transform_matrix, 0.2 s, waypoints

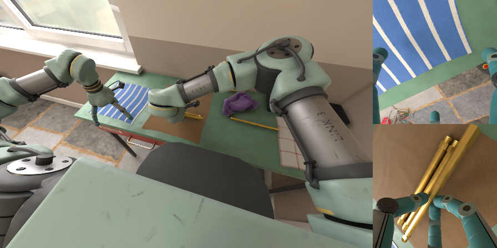R 425 154 785, 49 0 -87, -87 -1 -49, 6, tips 0 -19 146, 6 3 147, -6 4 146. L 346 446 790, 0 0 -100, 0 -100 0, 142, tips 0 82 147, 71 -41 147, -71 -41 147. Base. Head 16 56. Camera 93 24 1247, 53 15 -83, 28 -96 0
right matrix: 0.003 -0.872 0.490 0.425 -1.000 -0.006 -0.005 0.154 0.007 -0.490 -0.872 0.785; gripper: 0.006; thumb: 0.000 -0.019 0.146; index: 0.006 0.003 0.147; middle: -0.006 0.004 0.146
left matrix: 1.000 0.000 -0.002 0.346 0.000 -1.000 -0.002 0.446 -0.002 0.002 -1.000 0.790; gripper: 0.142; thumb: 0.000 0.082 0.147; index: 0.071 -0.041 0.147; middle: -0.071 -0.041 0.147
base: 0.000 0.000 0.000
head: 0.285 0.978

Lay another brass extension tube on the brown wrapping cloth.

right matrix: 0.002 -0.856 0.517 0.430 -1.000 -0.003 -0.002 0.172 0.003 -0.517 -0.856 0.767; gripper: 0.001; thumb: 0.000 -0.015 0.144; index: -0.001 -0.001 0.143; middle: 0.001 0.000 0.142
left matrix: 1.000 0.000 -0.001 0.347 0.000 -1.000 -0.001 0.445 -0.001 0.001 -1.000 0.791
base: 0.000 -0.001 0.000
